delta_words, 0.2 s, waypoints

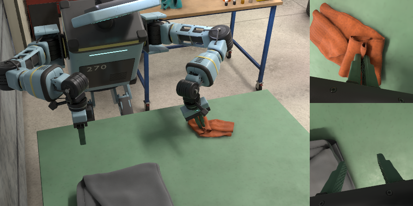R -265 927 1075, 2 100 -9, -24 9 97, 61. L 197 1065 1307, 33 94 9, -91 34 -25, 5. Base. Camera 1091, 0 59 81, 100 0 0

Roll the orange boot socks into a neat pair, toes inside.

R right 1 down 1 L right 1 down 3 away 1 tipaway 0 open 10 B500500500
